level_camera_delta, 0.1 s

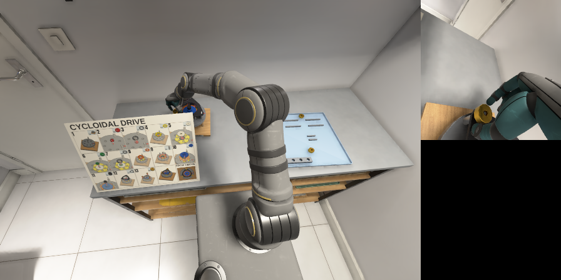R -158 558 527, 0 100 0, -84 0 54, 21, tips 13 16 104, 13 62 105, 6 36 62. Base. Head -6 57. Camera 689, 0 83 55, 100 0 0

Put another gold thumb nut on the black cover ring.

R520478503500500500501t500500500i500500500m500500500 B500500500
